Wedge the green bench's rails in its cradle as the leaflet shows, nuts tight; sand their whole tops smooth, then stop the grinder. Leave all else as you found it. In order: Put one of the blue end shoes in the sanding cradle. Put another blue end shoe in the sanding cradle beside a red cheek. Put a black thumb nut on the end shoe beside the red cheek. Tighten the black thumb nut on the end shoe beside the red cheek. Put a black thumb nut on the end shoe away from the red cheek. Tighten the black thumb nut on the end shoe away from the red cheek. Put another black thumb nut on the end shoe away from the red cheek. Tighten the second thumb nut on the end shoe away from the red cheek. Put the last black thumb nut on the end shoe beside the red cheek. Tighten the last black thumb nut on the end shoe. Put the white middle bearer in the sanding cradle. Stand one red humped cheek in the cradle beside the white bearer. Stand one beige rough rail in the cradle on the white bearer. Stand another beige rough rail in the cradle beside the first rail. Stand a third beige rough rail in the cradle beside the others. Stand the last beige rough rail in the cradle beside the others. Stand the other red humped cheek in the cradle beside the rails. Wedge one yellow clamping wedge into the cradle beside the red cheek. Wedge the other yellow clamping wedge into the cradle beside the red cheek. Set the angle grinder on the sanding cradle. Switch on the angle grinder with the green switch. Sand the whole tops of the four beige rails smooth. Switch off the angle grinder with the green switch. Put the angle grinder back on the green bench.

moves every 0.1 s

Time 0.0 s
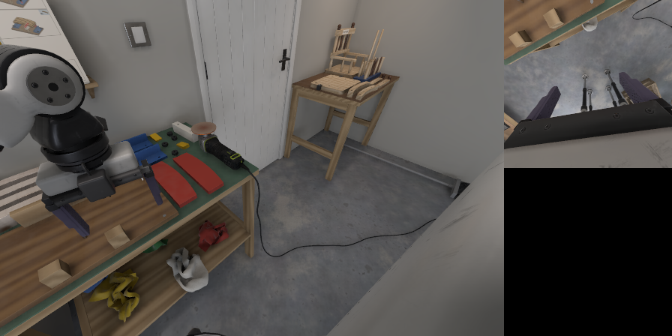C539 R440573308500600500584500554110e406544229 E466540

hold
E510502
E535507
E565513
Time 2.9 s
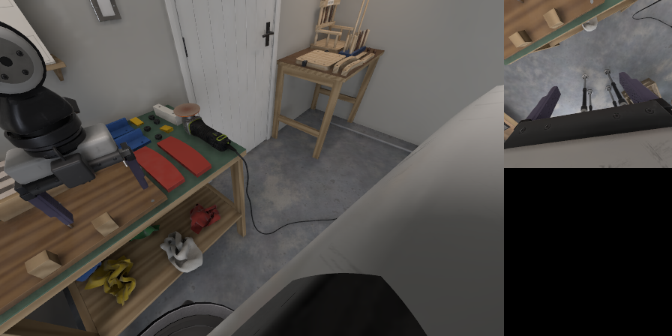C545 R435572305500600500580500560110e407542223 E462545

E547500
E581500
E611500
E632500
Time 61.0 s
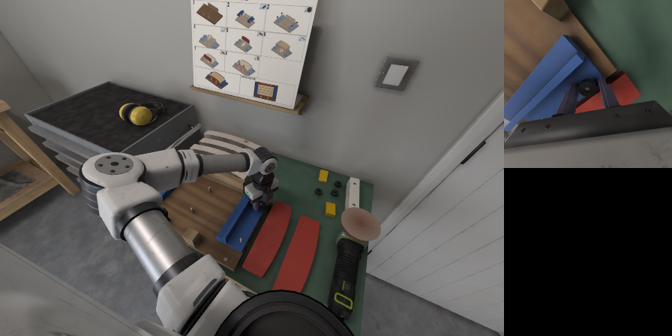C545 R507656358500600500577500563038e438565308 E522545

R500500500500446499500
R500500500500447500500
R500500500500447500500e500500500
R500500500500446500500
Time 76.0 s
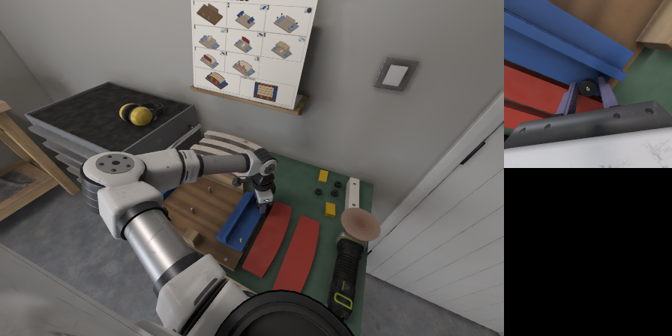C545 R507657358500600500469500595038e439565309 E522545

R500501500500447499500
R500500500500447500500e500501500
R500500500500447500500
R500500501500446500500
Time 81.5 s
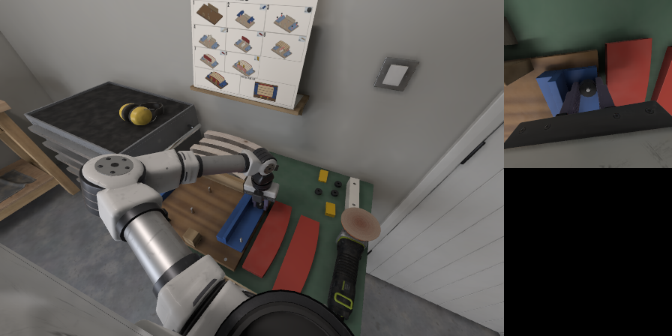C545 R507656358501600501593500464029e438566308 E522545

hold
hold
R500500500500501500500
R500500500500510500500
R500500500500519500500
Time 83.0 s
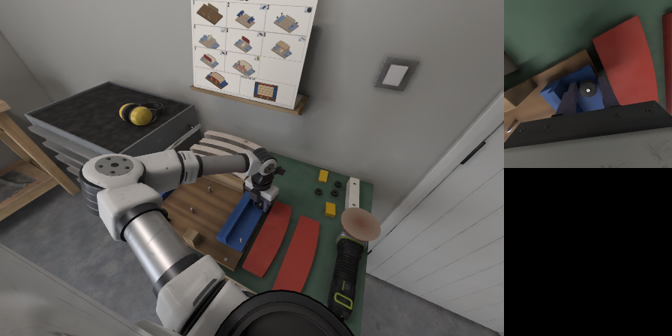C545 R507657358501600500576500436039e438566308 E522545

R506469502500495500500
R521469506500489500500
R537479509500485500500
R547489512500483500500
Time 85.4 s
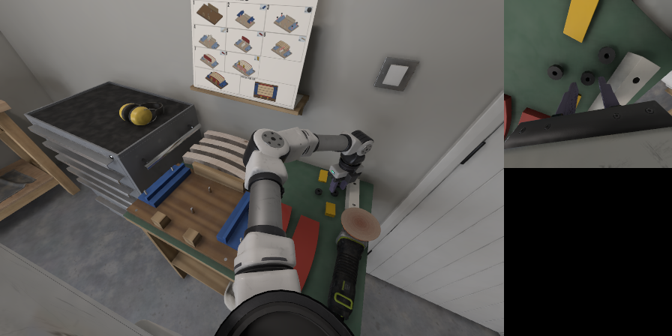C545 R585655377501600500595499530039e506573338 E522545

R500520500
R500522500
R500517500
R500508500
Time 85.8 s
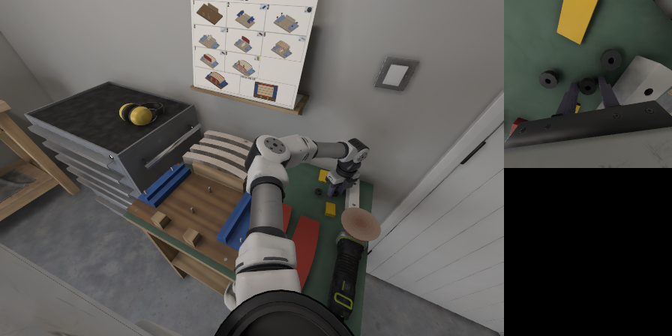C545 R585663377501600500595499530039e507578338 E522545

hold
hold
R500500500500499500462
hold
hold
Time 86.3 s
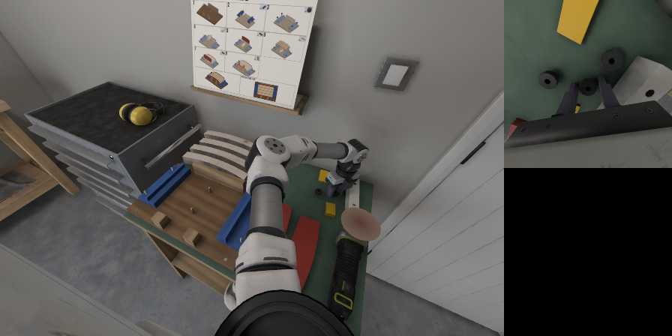C545 R585663377501600500595499531038e507578338 E522545

hold
hold
hold
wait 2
R500482500500499500500
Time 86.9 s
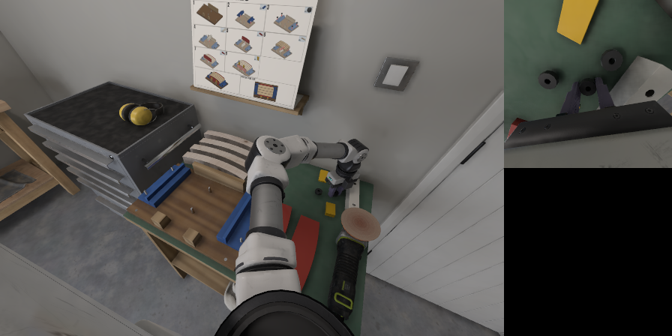C545 R585663377501600500595499531029e507578338 E522545

R499463500500497500500
R494452499500493500500
R485452499500490500500
R472460500500489500500
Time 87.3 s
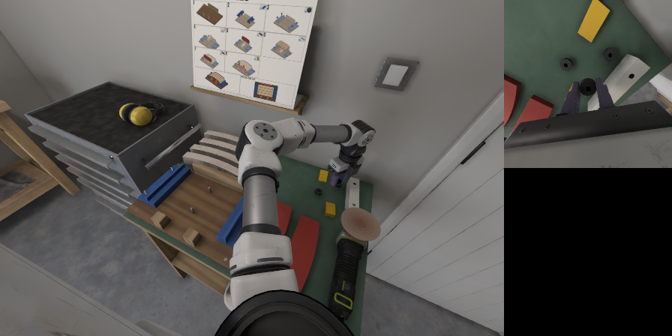C545 R580643377501600500591499541029e502567337 E522545

R459472499500488500500
R450485499499488500500
R446494499499488500500
R446499499499488501500
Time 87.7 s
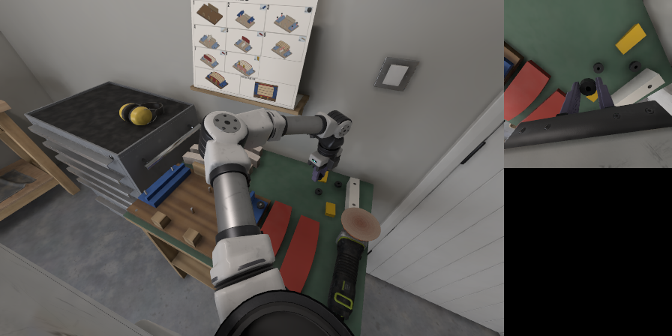C545 R559637377501600500582499557029e483560334 E522545

R446500499500489501500
R446500499500489500500
R445500499500488500500
R446500499499488500500
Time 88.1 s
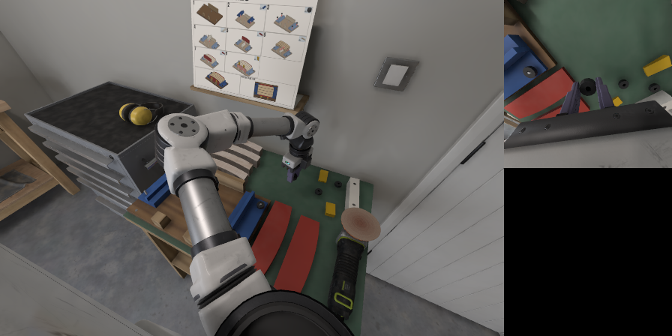C545 R538637376501600501572499569029e465557326 E522545

R446500499499488500500
R446500499500488500500
R445500499500489501500
R445500498500489501500
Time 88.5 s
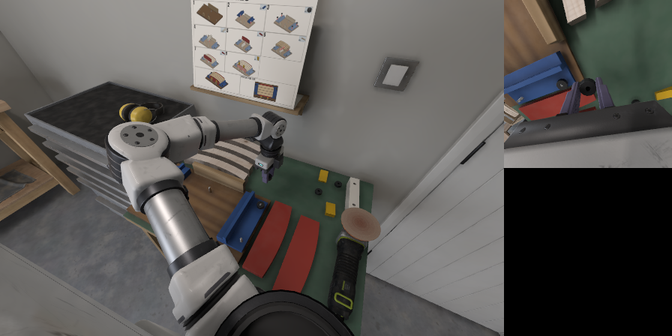C545 R511637376500600500557499582029e450555316 E522545

R446500499500488500500
R446500499500488500500e476495475
R446500499500489500500e479495476
R446500499500488500500
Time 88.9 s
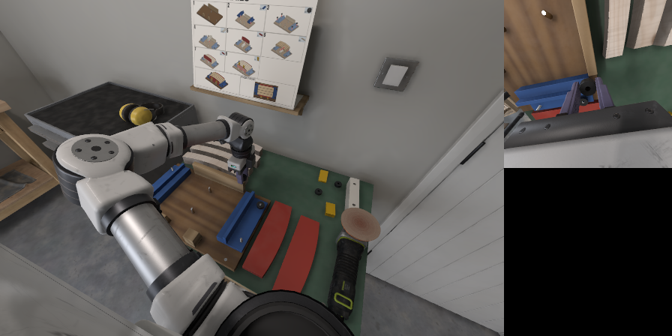C545 R488637376501600501542499591029e439553305 E522545

R445500499500488500500
R445500499500488501500
R446500499500489501500
R446500499500489500500
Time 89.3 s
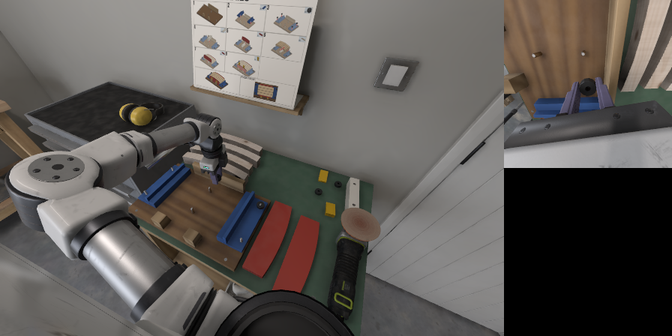C545 R467637376500600501527499596029e431554296 E522545

R446500499500488500500
R446500499500488500500
R446500499500488500500
R445500499500488500500
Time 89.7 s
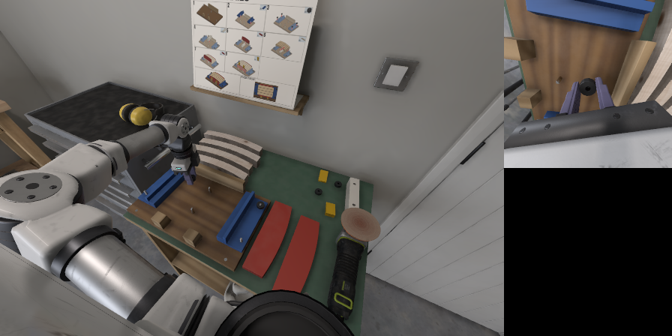C545 R440637376501600501507499600029e427556289 E522545

R446500499500489501500
R446500499500489501500
R446500499500488501500
R445500499500488500500
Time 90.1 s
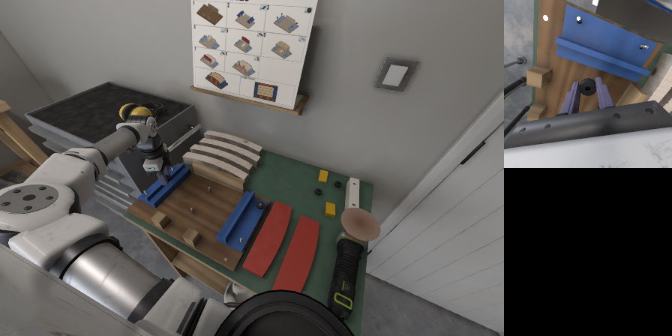C545 R419637376500600501492499600029e425559287 E522545

R446501499500488500500
R448506499500488501500
R452513500500489501500
R468524500501492501500
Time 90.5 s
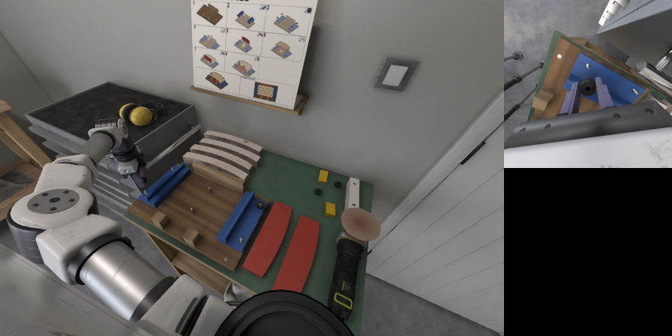C544 R397640376501600501475500597029e425567291 E522545

R485531500500495501500
R496522501
R500508501500499500500
R500500500
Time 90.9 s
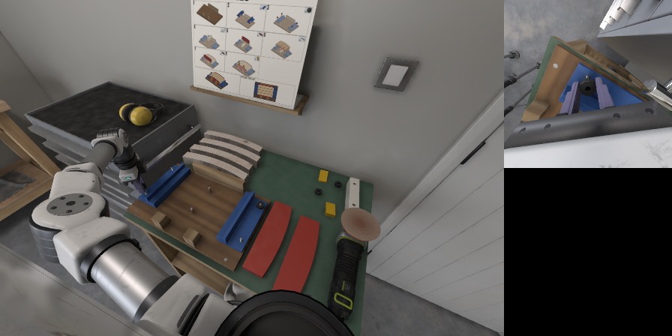C545 R393648376500600501470499595029e426572293 E522545

hold
R500500500
R500502500
R500504499
R501506499
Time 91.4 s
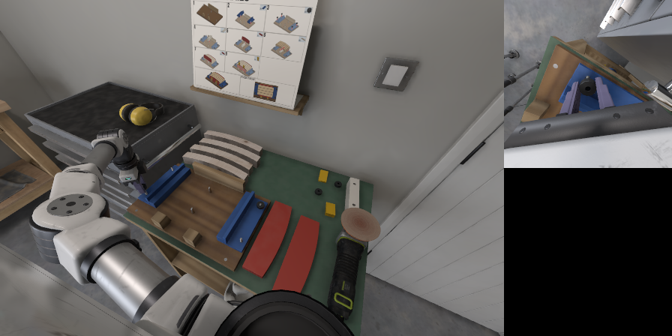C545 R393649375500600501470499595029e426573293 E522545

R501506500
R500506500
R500505500
R500505500
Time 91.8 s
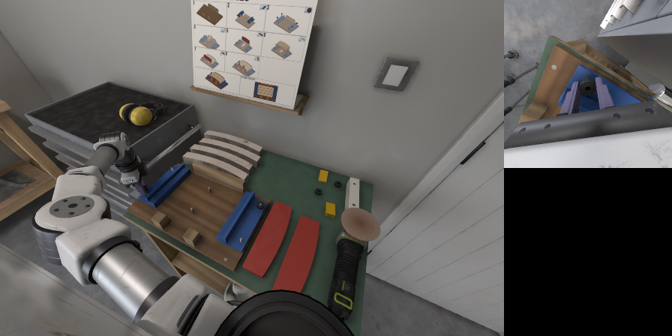C545 R393652375500600501470499595029e426574293 E522545

R500505500
R500505500
R500506500
R500506500
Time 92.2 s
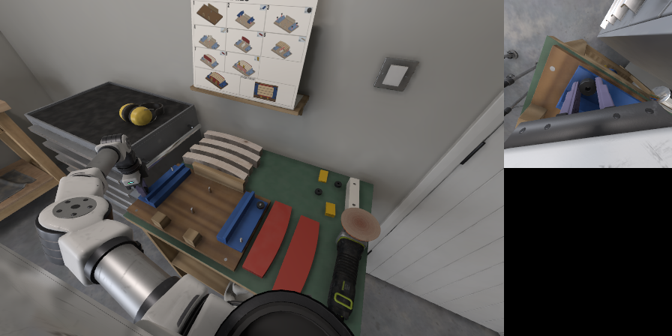C545 R393654375500600501470499595029e426575293 E522545

R500505500
R500503500
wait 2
R500501500
hold
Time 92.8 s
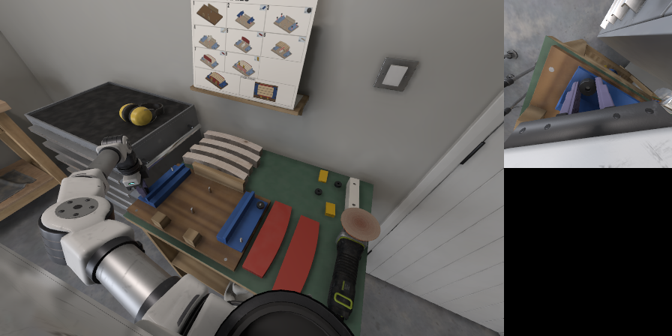C544 R393655375500600501470499595029e426576293 E522545

hold
hold
R500500500
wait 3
R500502500500518500500
R500503500500536500500
R500503500500542500500
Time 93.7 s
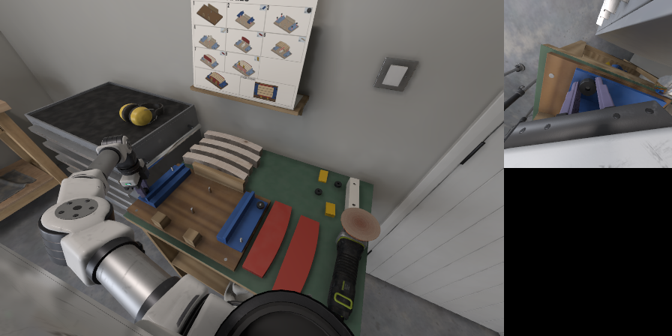C544 R393655376500600501495499600029e426576293 E522545

R500503500500542500500
R500503500500543500500
R500503500500543500500
R500503500500543500500
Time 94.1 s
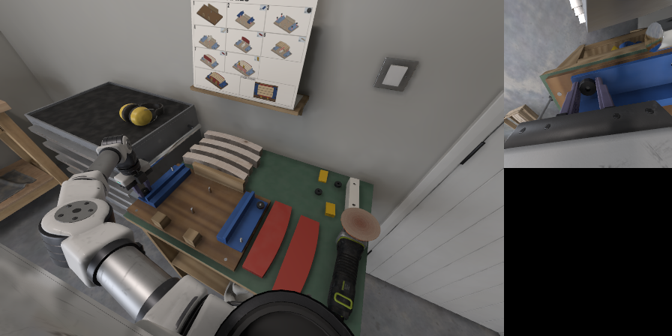C544 R393655376500600501555499584029e426578293 E522545

R500504500500540500510
R500504500500525500500
R500504500500509500500
R500503500500502500500
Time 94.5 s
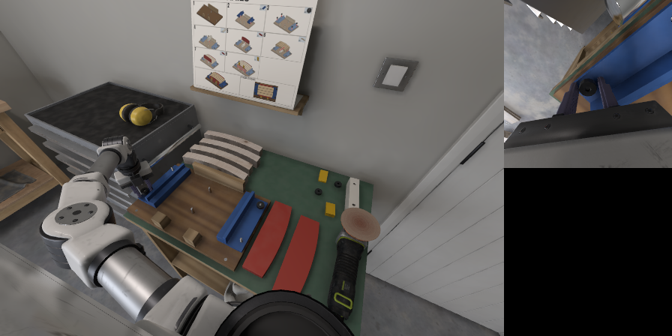C545 R393656375500600501582499557039e426579293 E522545

R500500500500497500500
R500499499500477500500
R500500500500457500500
R500500500500447500500
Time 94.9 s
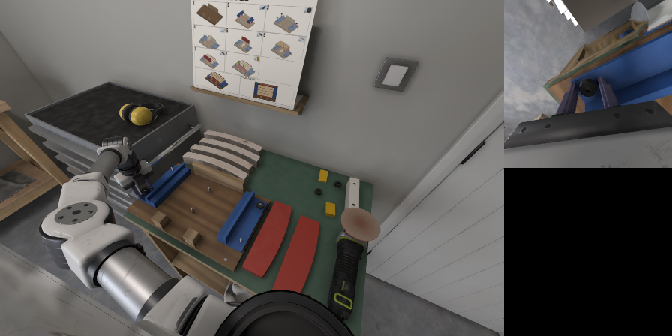C545 R393656375500600501559499581039e426578293 E522545

R500500500500445500500
R500499500500445500500
R500500500500446500500
R500500500500446500500
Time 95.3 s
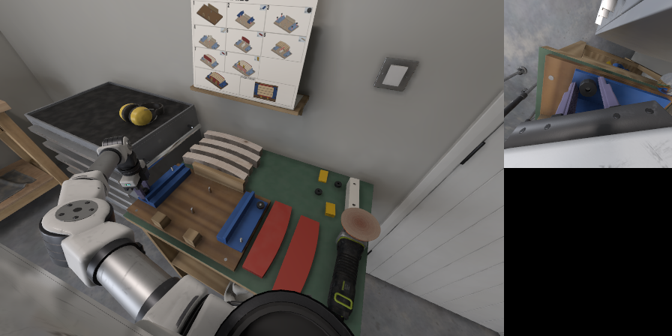C545 R393656375500600501482499598039e426577293 E522545

R500500500500445500500
R500500500500445500500
R500500500500446500500
R500500500500446500500e502493501
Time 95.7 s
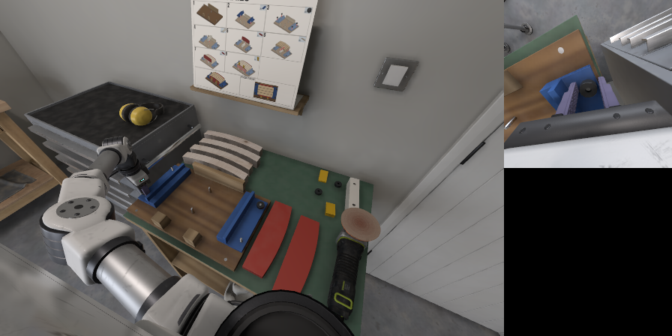C545 R393656375501600501416500554039e426576294 E522545

R500500500500445500500
R500500500500445500500
R500499500500445500500
R500500500500445500500
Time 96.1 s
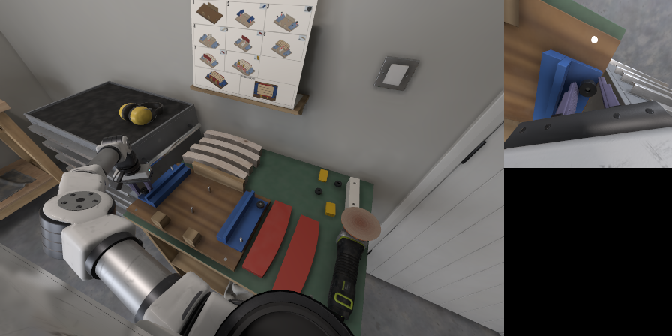C545 R393655375501600501403501475039e427573294 E522545

R500500500500446500500
R500500500500446500500
R500500500500445500500
R500500500500445500500
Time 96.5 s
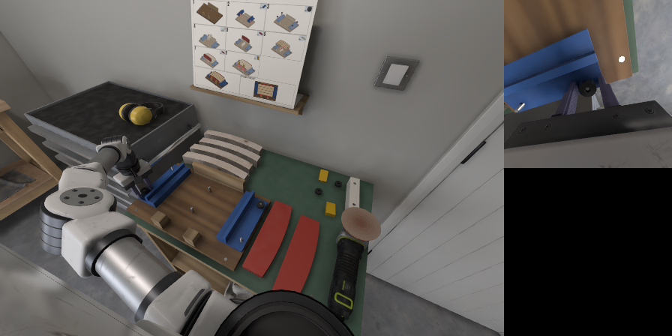C545 R393655375501600501452501412039e427571295 E522545

R500500500500446500500
R500500500500446500500
R500500500500445500500
R500500500500445500500e500499501
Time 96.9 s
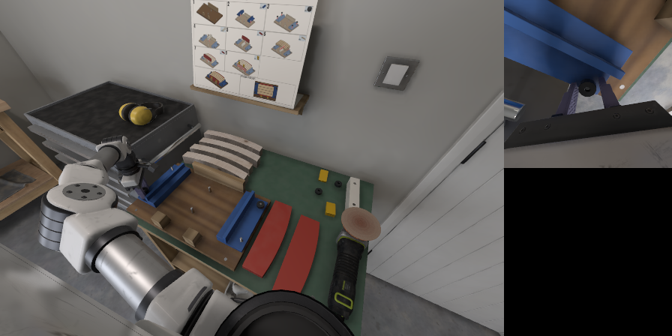C545 R393655375501600501531501405039e428569296 E522545

R500500500500449500500
R500500500500468500500
R500500500500488500500
R500500500
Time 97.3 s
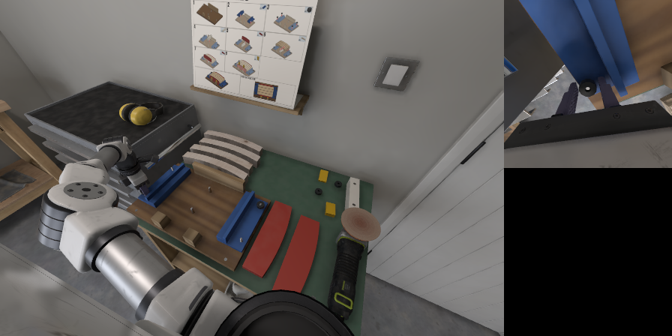C545 R393655375500600501572501431039e428569296 E522545

hold
R500500500500501500480
hold
hold
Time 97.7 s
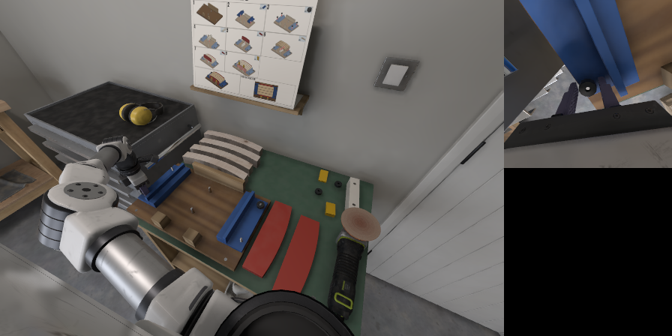C545 R393655375500600501572501431039e428569296 E522545

hold
hold
hold
R500500500500504500500
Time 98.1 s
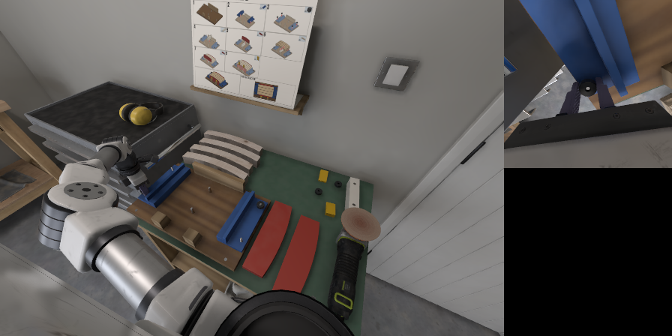C545 R393655375500600501572501430029e428569296 E522545

R500500500500522500500
R500500500500542500500
R500500500500552500500
R500500500500554500500
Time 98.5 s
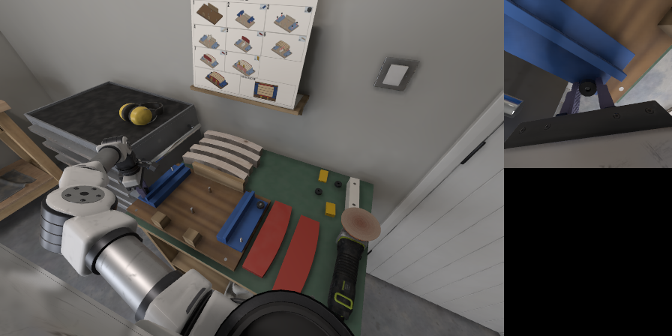C545 R393655375501600501518501402029e428571295 E522545

R500500500500555500500
R500500500500555500500
R500500500500554500500
R500500499500554500500
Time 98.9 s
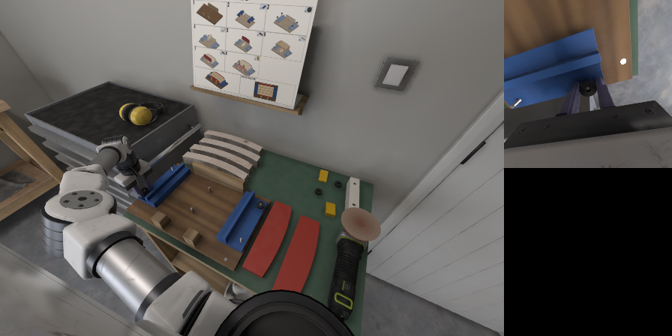C545 R393655376501600501449501414029e427573295 E522545

R500500499500554500500
R500500499500554500500
R500500499500554500500
R500500499500554500500
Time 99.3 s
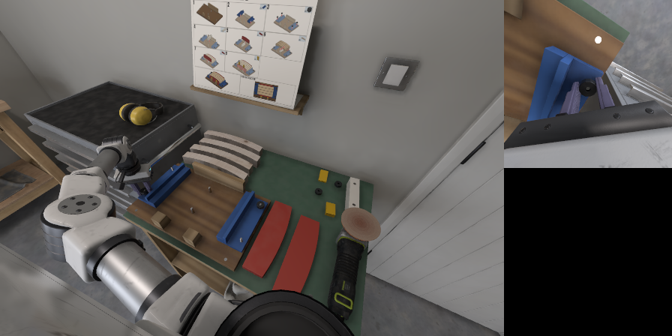C545 R393655375501600501401501487029e427575294 E522545

R500500499500554500500
R500500499500555500500
R500500499501555500500
R500500499501554500500
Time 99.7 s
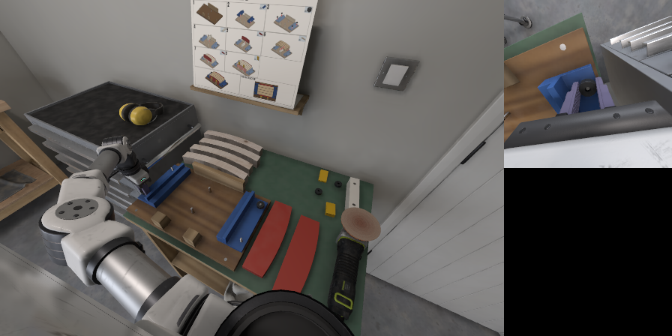C545 R393655375501600501423500564029e426576293 E522545

R500500499500554500500
R500500499500554501500
R500500500500554501500
R499500500500554500500
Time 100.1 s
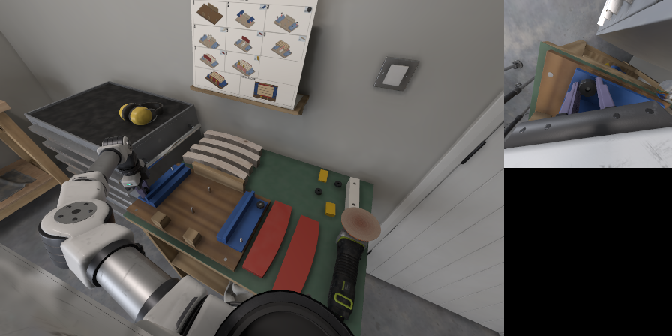C545 R393655375501600501493499600029e426578293 E522545

R499500500500554500500
R500501500500554500500
R500501500500555500500
R500501500500551500510
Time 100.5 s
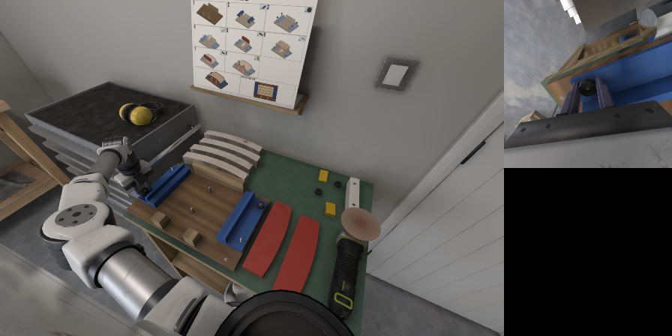C544 R393656375501600501567499574029e426579293 E522545

R500500500500532500509
hold
hold
hold
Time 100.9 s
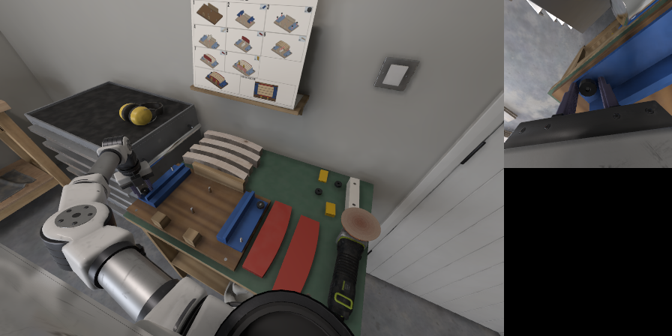C545 R393656375501600501580499561038e425580292 E522545

hold
R500500500500496500500
R500500500500478500500
R500500500500457500500
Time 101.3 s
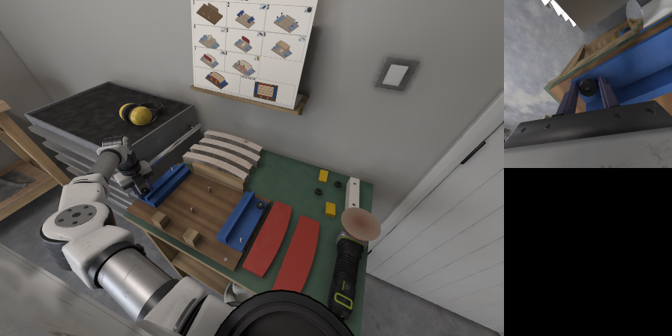C545 R393656375501600501564499577038e425579292 E522545

R500500500500447500500
R500500500500445500500
R500500500500445500500
R500500500500446500500
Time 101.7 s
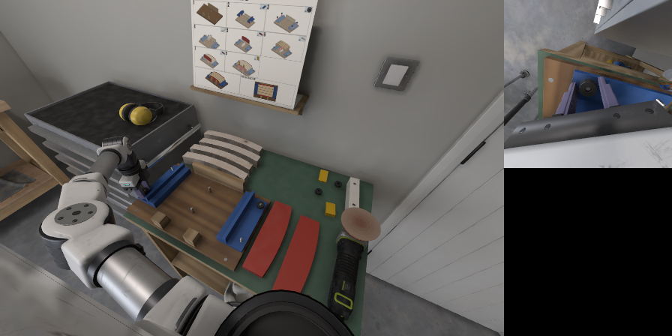C545 R393656375501600501487499599038e426579293 E522545

R500500500500446500500
R500500500500445500500
R500500500500445500500
R500500500500445500500
